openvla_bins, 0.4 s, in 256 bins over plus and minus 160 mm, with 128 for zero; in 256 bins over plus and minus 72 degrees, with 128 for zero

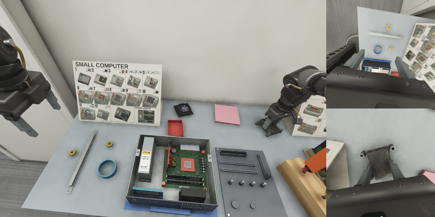R 526 81 787, 0 68 73, -95 23 -22, 48. L -330 27 445, 0 68 73, 18 -72 67, 87. Base. Head -3 47. Camera 650, 0 -68 -73

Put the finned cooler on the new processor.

127 124 123 128 128 128 90 128 128 128 128 128 128 202 128 128 128 128 128
